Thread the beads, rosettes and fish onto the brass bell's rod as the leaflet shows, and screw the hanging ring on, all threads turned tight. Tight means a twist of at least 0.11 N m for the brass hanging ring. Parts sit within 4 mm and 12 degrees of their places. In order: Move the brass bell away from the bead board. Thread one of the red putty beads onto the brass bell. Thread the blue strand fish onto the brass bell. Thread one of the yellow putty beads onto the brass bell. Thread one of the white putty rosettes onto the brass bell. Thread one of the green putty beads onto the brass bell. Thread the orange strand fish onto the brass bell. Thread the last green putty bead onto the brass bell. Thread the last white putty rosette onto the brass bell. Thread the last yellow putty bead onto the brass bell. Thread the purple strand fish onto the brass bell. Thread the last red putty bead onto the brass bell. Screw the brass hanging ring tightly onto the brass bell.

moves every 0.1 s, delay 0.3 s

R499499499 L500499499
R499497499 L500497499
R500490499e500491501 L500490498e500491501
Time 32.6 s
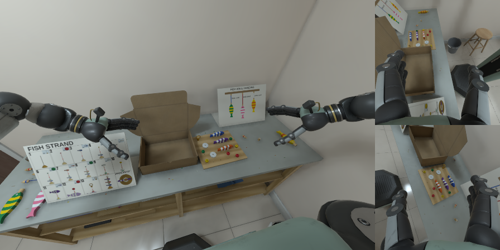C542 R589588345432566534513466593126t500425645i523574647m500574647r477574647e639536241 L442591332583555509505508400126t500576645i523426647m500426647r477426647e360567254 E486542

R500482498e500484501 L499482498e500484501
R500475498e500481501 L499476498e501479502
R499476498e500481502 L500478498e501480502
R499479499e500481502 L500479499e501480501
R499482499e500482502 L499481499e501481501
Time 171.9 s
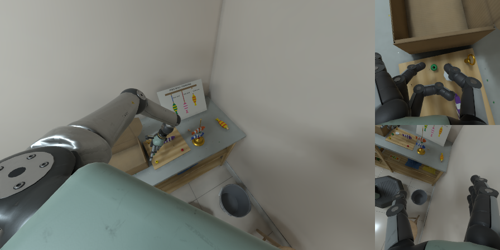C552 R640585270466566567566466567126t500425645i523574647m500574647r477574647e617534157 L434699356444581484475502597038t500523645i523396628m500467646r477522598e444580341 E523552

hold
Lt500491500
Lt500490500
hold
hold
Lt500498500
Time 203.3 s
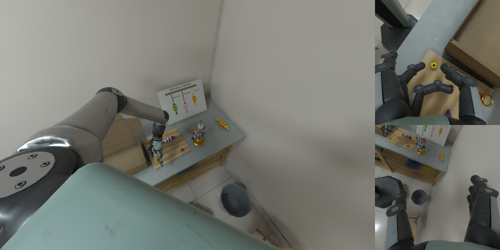C552 R640585270466566567566466567126t500425645i523574647m500574647r477574647e618534157 L441699340476587458414501551030t500515645i523416642m500467647r477523609e426577340 E523552

L498518500r500500498e507519495
L497522500r500500498e509522493
L497522499r500500498
L499518500r500500498
L499515499r500500498
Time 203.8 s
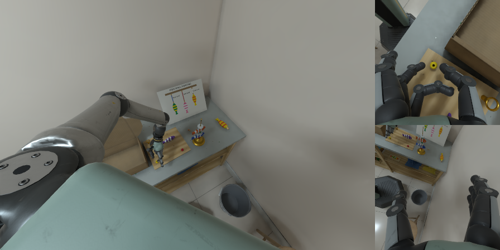C552 R640585270466566567566466567126t500425645i523574647m500574647r477574647e618534157 L441706340476587457414501551029t500513645i523416642m500467647r477523605e429583338 E523552

L499512499r500500498
L499509499r500500498
L499505500r500500498
L499503500r500500498
Lr500500498
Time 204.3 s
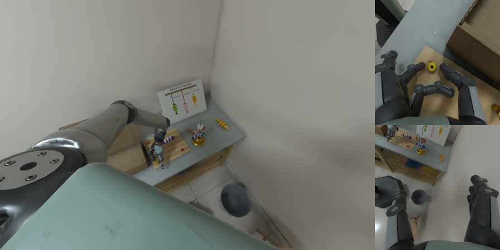C552 R640585270466566567566466567126t500425645i523574647m500574647r477574647e618534157 L441714340476587457414501551029t500513645i523416642m500467647r477522602e434590336 E523552

Lr500500498
Lr500499498
Lr500499498
Lm500505500
Lt500500499r500500499
Lm500505500
Lm500505500
Lm500505500
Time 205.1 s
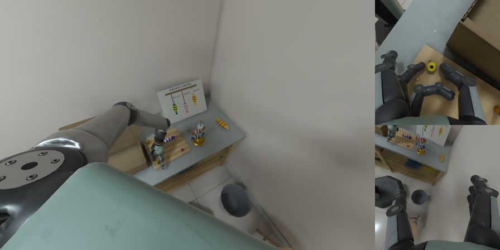C552 R640585270466566567566466567126t500425645i523574647m500574647r477574647e618534157 L441715341476587458414501551026t500513645i523416642m500469647r477521598e434591336 E523552

Lt500500501m500505500
Lm500505500
Lt500498501
Lt500498501m500505500
Lm500506499
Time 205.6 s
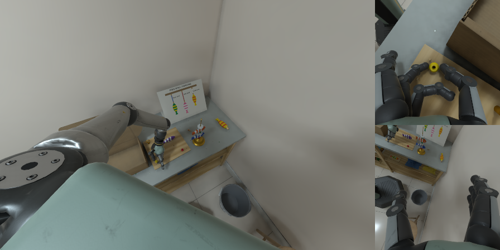C552 R640585270466566567566466567126t500425645i523574647m500574647r477574647e618534157 L441715341476587458414501551020t500513644i523416642m500476647r477522597e434591335 E523552

Lm500507498
hold
Lt500499499
Lt500499498m500506498
L498500499t500499497
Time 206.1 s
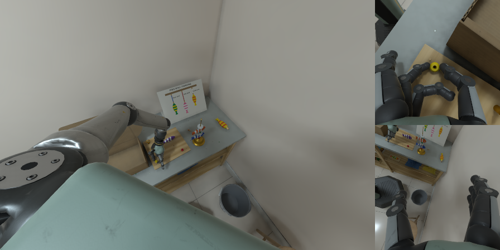C552 R640585270466566567566466567126t500425645i523574647m500574647r477574647e618534157 L441715341476587458414501551017t500513646i523416642m500478647r477522597e434590336 E523552

L498493499t500499497m500506498
L499484500
L500473500t500497499
L502465501501497500500t500496500m500505499
L512459509504487500500t500495501m500504500
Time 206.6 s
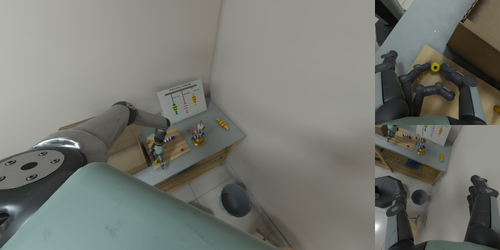C552 R640585270466566567566466567126t500425645i523574647m500574647r477574647e618534157 L441714340476587458414501551017t500514644i523416642m500479646r477522597e433589336 E523552

L523455518507477500500
L530455523508472500500t500494500m500503500
L534458526507471500500
L538459528506470499500e495481503
L538461528505470498500
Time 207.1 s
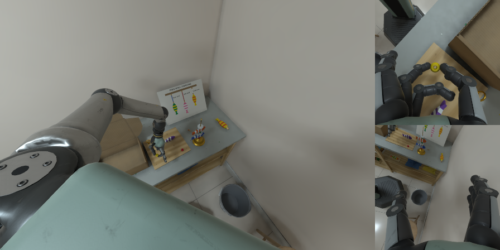C552 R640585270466566567566466567126t500425645i523574647m500574647r477574647e618534157 L449692346486591461404498529017t500513645i523416642m500478647r477522597e419574339 E523552

L540462530504469498500
L540464530503469498500
L539467530501470497500
L540467531500470496500
L542468531499470495500
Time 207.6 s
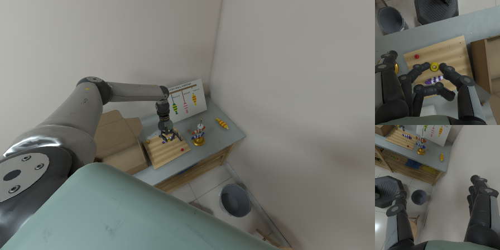C552 R640585270466566567566466567126t500425645i523574647m500574647r477574647e618534157 L468671361507595468403499477017t500512646i523416642m500477648r477522597e417566340 E523552

L542470531498470495500
L542472532497470495500e522496506
L543474532496471494500
L539480529496474494500
L531487524496479495500
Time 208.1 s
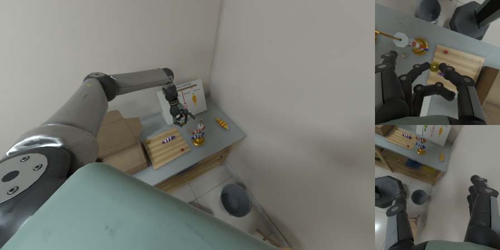C552 R640585270466566567566466567126t500425645i523574647m500574647r477574647e618533156 L494652381531593479435504424017t500512646i523416642m500477648r477522597e426564343 E523552

L522492517497486496500
L513497510498491497500
L505499504499495499500
L501499501500498499500
hold
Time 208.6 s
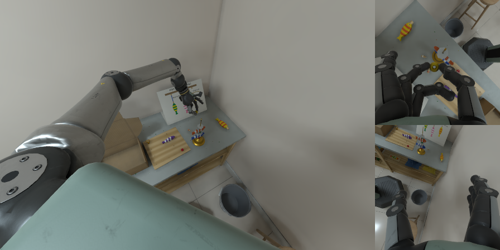C552 R640585270466566567566466567126t500425645i523574647m500574647r477574647e617533156 L512644393545588486468502405017t500512646i523416642m500477648r477522597e436564344 E523552

hold
hold
L503500491
L507500482
L508500479
